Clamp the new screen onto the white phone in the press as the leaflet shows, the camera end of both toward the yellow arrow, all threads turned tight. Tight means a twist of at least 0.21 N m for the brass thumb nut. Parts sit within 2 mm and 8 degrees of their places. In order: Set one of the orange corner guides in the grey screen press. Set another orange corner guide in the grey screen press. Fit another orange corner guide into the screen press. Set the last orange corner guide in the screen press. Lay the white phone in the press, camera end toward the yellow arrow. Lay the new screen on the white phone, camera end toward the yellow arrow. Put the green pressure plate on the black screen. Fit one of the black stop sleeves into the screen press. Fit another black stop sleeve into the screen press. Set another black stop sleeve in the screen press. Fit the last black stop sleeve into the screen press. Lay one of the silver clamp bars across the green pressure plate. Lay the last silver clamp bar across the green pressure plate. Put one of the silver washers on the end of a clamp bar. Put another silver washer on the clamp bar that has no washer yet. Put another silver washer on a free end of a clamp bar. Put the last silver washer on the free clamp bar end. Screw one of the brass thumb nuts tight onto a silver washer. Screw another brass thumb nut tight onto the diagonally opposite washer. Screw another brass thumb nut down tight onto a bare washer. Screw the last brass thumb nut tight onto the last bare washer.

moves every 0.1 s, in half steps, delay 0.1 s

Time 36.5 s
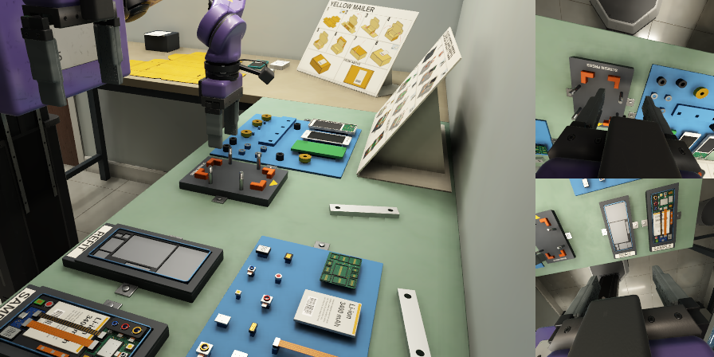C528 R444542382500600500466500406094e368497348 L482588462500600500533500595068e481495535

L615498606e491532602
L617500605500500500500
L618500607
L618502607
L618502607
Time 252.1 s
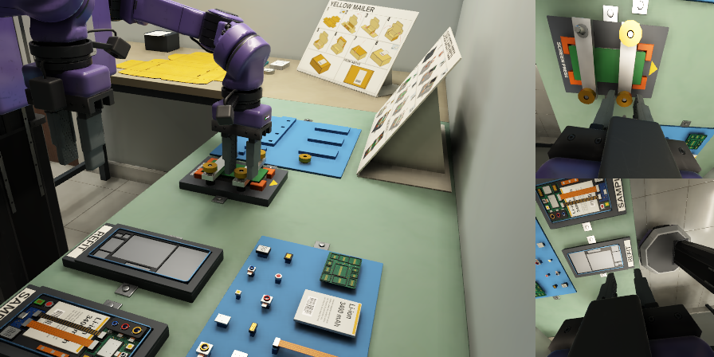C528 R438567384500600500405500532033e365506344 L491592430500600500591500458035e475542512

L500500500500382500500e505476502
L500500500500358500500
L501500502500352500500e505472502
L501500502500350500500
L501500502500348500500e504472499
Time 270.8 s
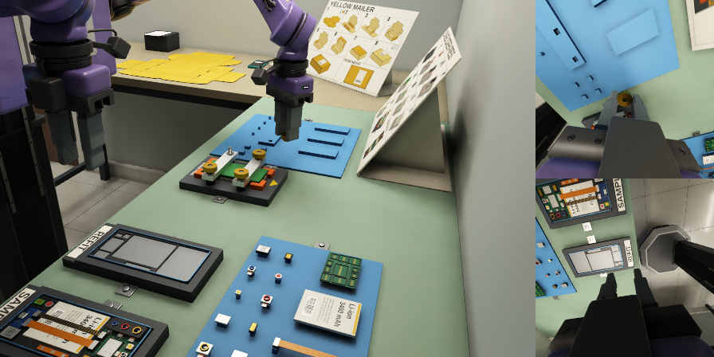C528 R438567384500600500405500532033e365506344 L511587465501600500565499424027e474500533

L391498471501374502500e440402433
L393498472499378503500e417392405
L403498475501386502500e393392380
L425498481500408500500e392416385
L448498488500432500500e406444405
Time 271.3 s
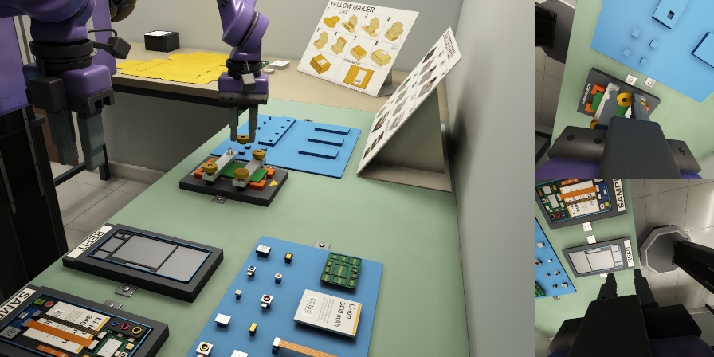C528 R438567384500600500405500532033e365506344 L488587459500600500600500502027e461480518

L474498493499460498500
hold
hold
hold
hold
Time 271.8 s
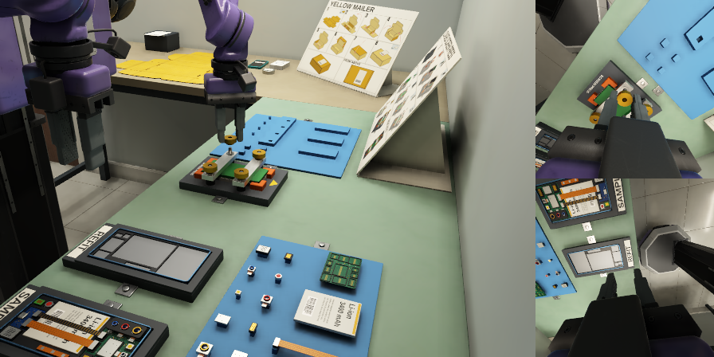C528 R439567384500600500405500532033e365506344 L484587457500600500597500525027e448472505

L498504501
L498508501e496504491
L501512502e494506485
L501514502e493506481
L500514500e495506481
L500514500e496506482
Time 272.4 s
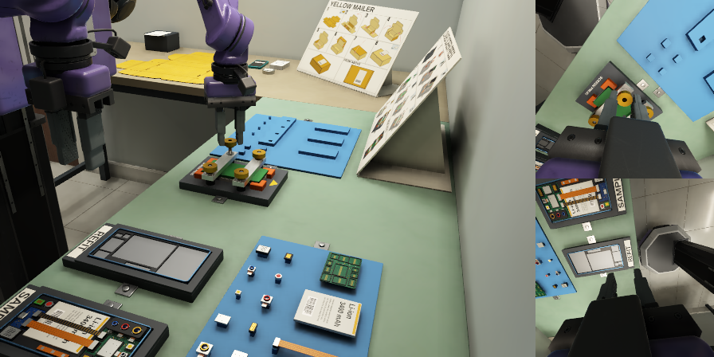C528 R438567384500600500405500532033e365506344 L484589458500600500597500525027e447473503

L500510500e498504488
hold
hold
hold
L500504500500550500500
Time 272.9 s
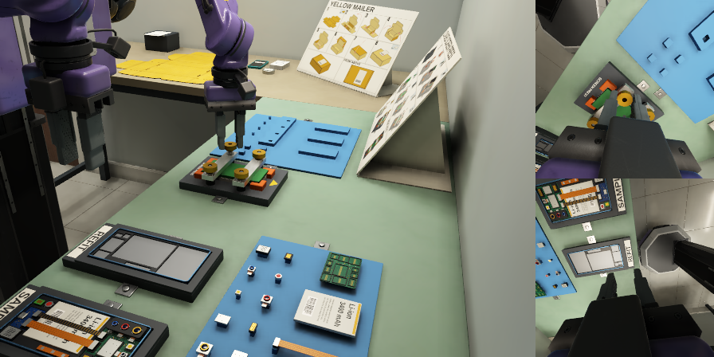C528 R438567384500600500405500532033e365506344 L484591458500600500597500525027e447474501

L500508500500600500500
L500508500500638500500e550518547
L500506500500648500500e555522556
L500506500501652502500
L500506500501654502500
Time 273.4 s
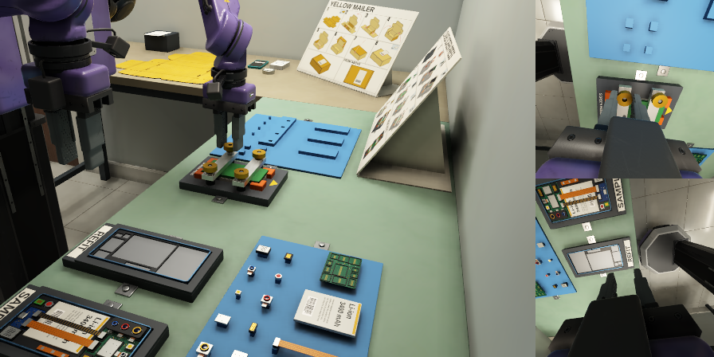C528 R438567384500600500405500532033e365506344 L483591458501600500587499451027e453476507

L502506499501654502500e554540559
L502506499500654500500
L502506499498654501500e552550559
L501506497498654501500
L501506497501654502500e545556551
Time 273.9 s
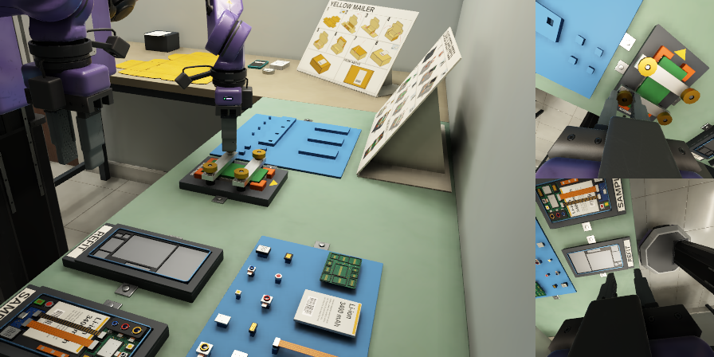C528 R438567384500600500405500532033e365506344 L483591458501600500493500400027e463483519

L501506497500654500500
L503506497500654500500e537560546
L500506496498654501500
L500506496498654501500e528558534
L500506496500654500500e526558529
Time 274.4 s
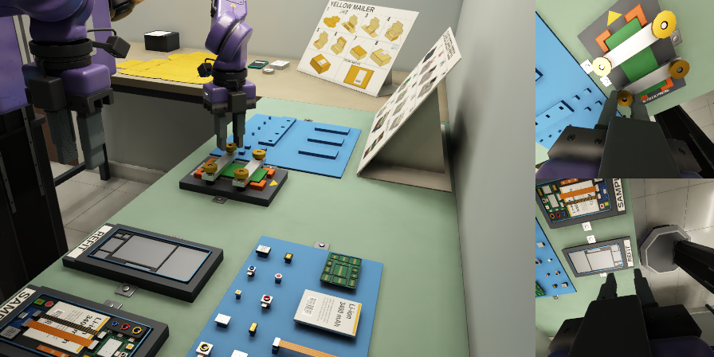C528 R438567384500600500405500532033e365506344 L483591458500600500407500462027e471494529

L500506494500654500500
L500506494501654502500e520558525
L498506494499654503500
L498504494499654503500e515556522
L498504494498654501500
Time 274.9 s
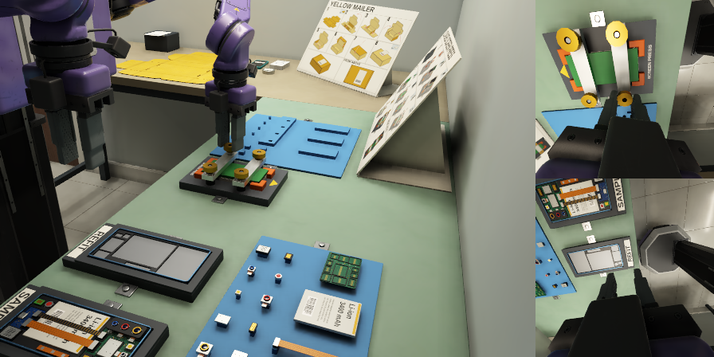C528 R438567384500600500405500532033e365506344 L484591458500600501425499567027e476505535

L499504496498654501500e511550517
L497504497498654501500
L497504497498656501500e508550514
L497504497498656501500
L497504497499656503500e505550513
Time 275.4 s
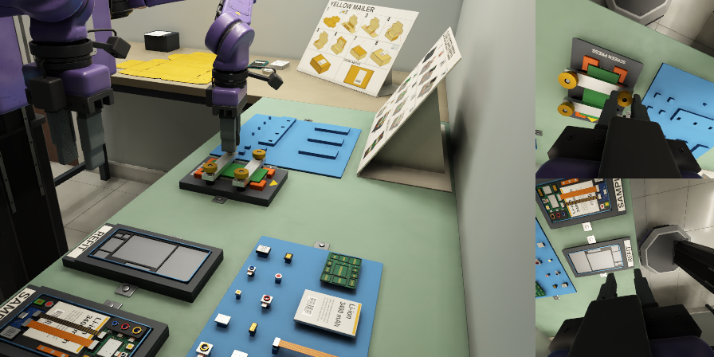C528 R438567384500600500405500532033e365506344 L484591458500600501528499596027e478514538

L497504497501654502500
L497504499500654500500e503548507
L497504499500654500500
L497504499498646501500
L499504498500604500500e501530504
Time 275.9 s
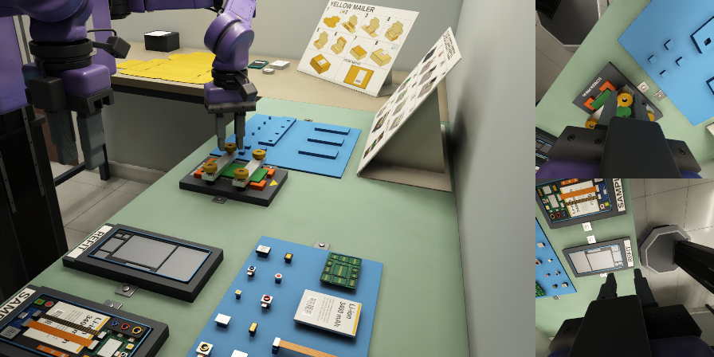C528 R438567384500600500405500532033e365506344 L484591458501600500599499517027e478523540

L500504500500558500500
hold
hold
hold
hold
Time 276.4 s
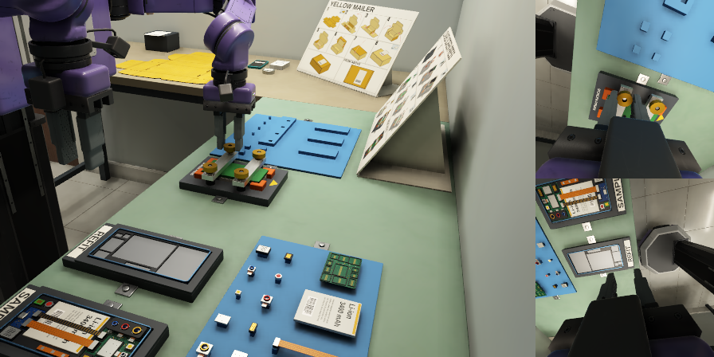C528 R438567384500600500405500532033e365506344 L484591458501600500598499482027e478526541

L500504500500500500510
L500504500500500500508
hold
hold
L497500499500474500500
L498500501500426500500
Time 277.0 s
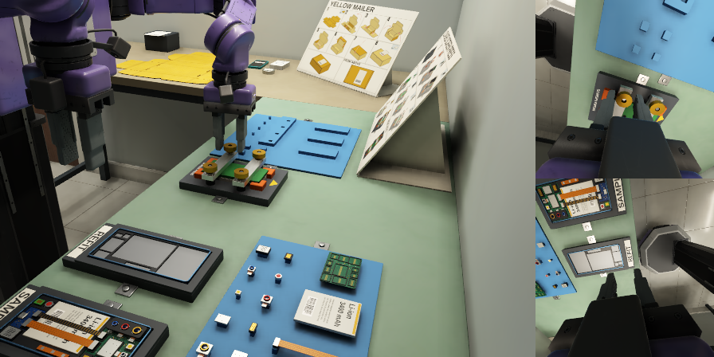C528 R439567384500600500405500532033e365506344 L484592458500600500598500482035e478527541

L500500500500384500500e500470494
L502500499500360500500
L500500500500352500500e499468492
L500498500500350500500
L500498500500350500500e497464493
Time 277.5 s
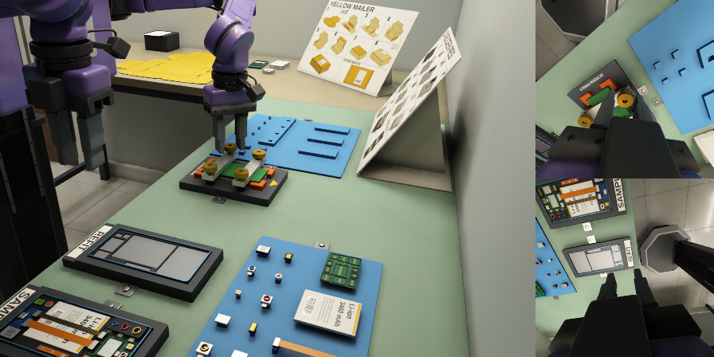C528 R438567384500600500405500532033e365506344 L484592457500600500584500554035e478521539

L500500500500350500500
L500500500500348500500e495460491
L500500500500348500500
L500500500500348500500e493460488
L500498500500350500500
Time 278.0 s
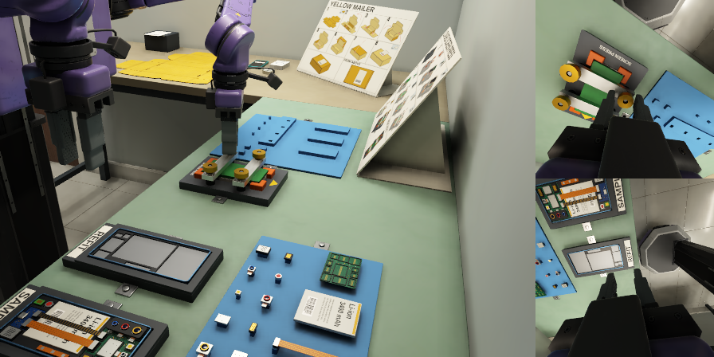C528 R438567384500600500405500532033e365506344 L484592457500600500489500599035e477512537

L500498500500350500500e490456485
L500498500500350500500
L498500501500350500500e486454480
L500500500500350500500
L500500500500350500500e482454475
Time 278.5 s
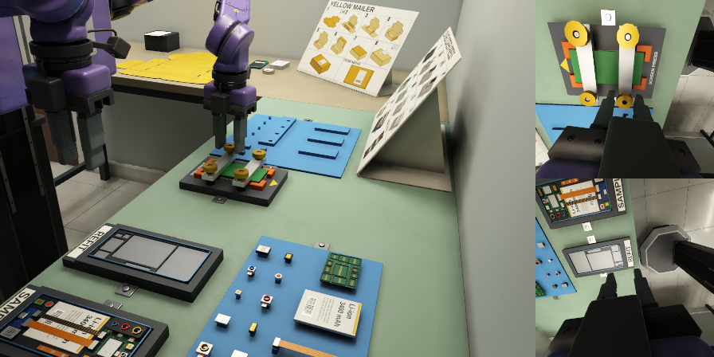C528 R438567384500600500405500532033e365506344 L484592457500600500407500536035e475503534

L502498499500350500500
L501500502500348500500e477452468
L500500500500348500500
L500500500500350500500e471452462
L500498500500350500500
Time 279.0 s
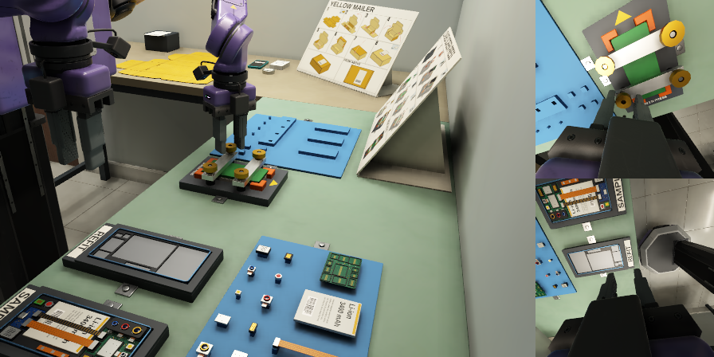C528 R438567384500600500405500532033e365506344 L483592457500600500426500433035e470492527

L501498502500350500500e464454456
L501498502500350500500
L500500500500350500500e457458450
L500500500500350500500
L500500500500350500500e454466447
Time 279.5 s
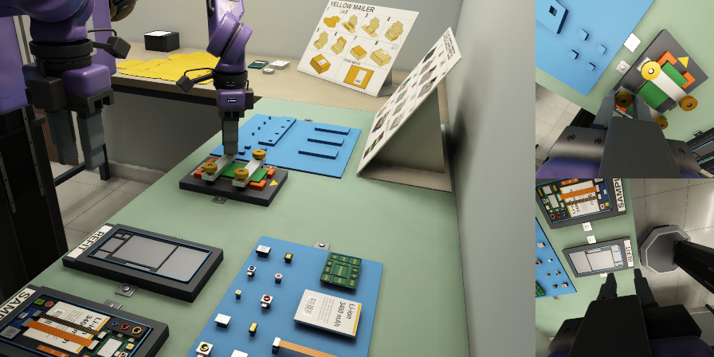C528 R438567384500600500405500532033e365506344 L484592458500600500526500404035e462482517

L500500500500350500500
L500500500500350500500
L501500502500350500500
L501498502499372498500
L500498500499414498500
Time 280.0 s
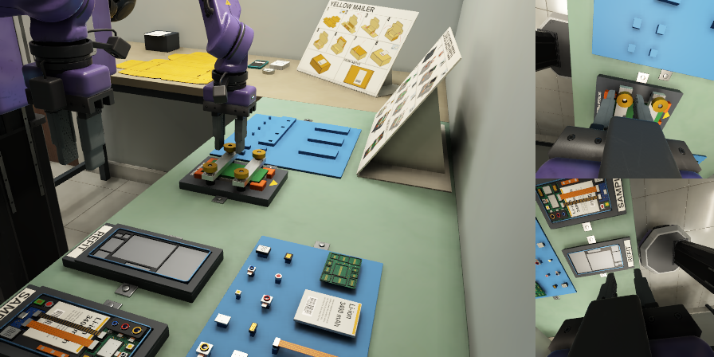C528 R438567384500600500405500532033e365506344 L483592457500600500598500480035e452476505

L500500500500456500465
hold
hold
hold
L498500501500526500500
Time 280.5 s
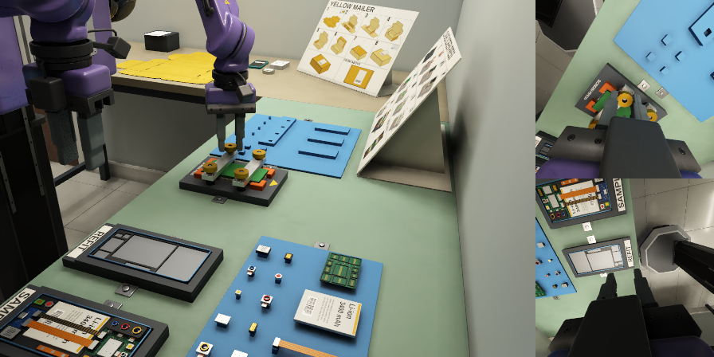C528 R439567384500600500405500532033e365506344 L484592457500600500598500519026e448474500

L498500501500574500500
L498500501500618500500
L500500500500642500500
L500500500500650500500e549522556
L500500500500650500500
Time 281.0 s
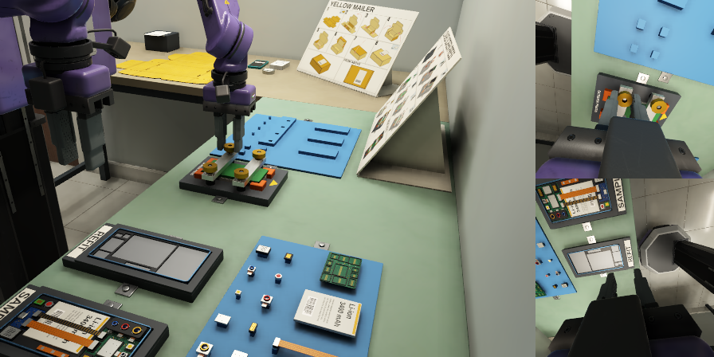C528 R438567384500600500405500532033e365506344 L483592457500600500594500465025e452475505

L502500499500650500500
L502500499500650500500e552538559
L502500499500652500500
L502500499500652500500
L503500497501652502500e545550551
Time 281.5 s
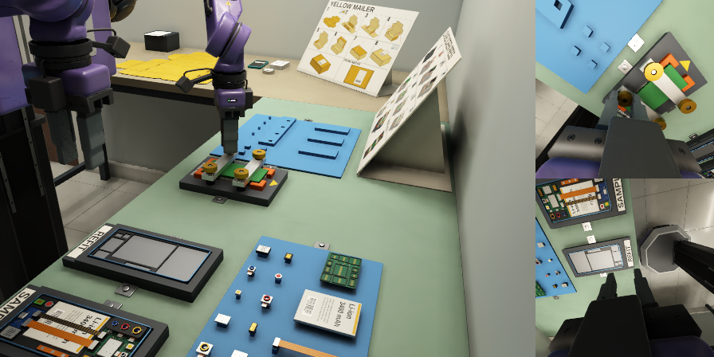C528 R438567384500600500405500532033e365506344 L483592458501600500511500401025e462482517

L503500497501652502500
L503500497500650500500e539556545
L502500495498650501500
L502500495498652501500e530556540
L502500495498652501500
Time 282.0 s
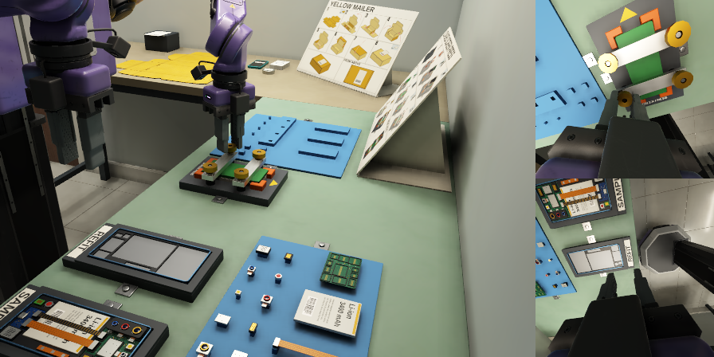C528 R438567384500600500405500532033e365506344 L483592458500600501416500446025e470492527

L500500494498652501500e525556531
L500500494498652501500
L500500494499652503500e518554525
L498500494499652503500
L498500494501650502500e513552518
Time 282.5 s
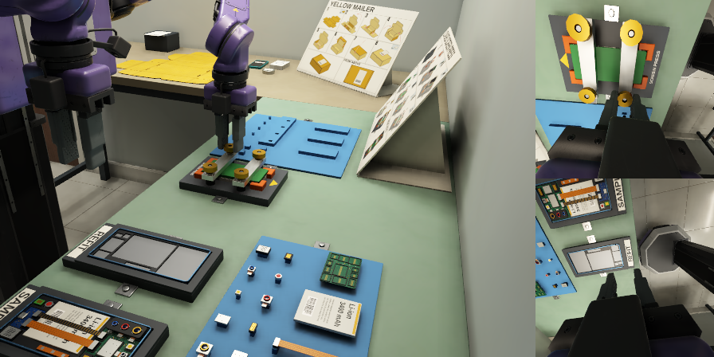C528 R439567384500600500405500532033e365506344 L484592458500600500414500552025e475503534

L498500494500652500500
L496500495500652500500e511552517
L496500495501652502500
L497500497501652502500
L497500497501652502500e505542509
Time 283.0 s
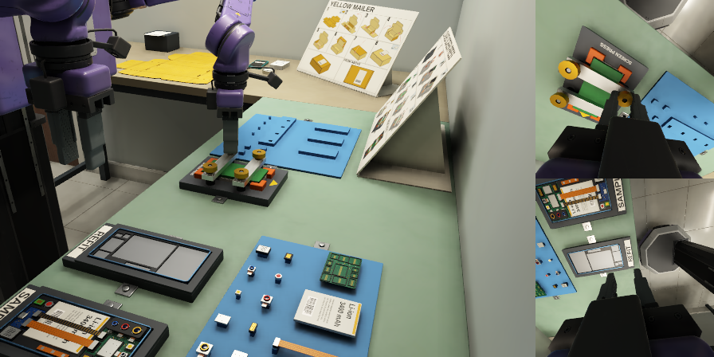C528 R439567384500600500405500532033e365506344 L484592458501600500508500600025e478513538

L497500497501652502500
L497500499501652502500e504544509
L497500499500652500500
L497500499500652500500e502544510
L498500501500626500500
